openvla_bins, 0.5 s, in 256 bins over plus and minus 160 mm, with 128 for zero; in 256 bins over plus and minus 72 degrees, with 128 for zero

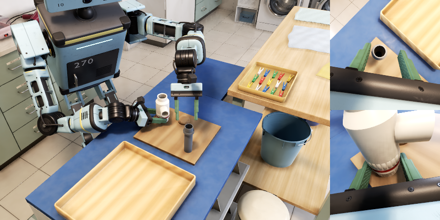R -17 28 1248, 87 8 49, 37 56 -74, 57. L 78 25 1020, 1 100 3, -100 1 7, 56. Base. Camera 829, -2 -79 -62

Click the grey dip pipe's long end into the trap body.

128 128 128 128 128 128 111 132 131 131 123 120 123 129 128 128 128
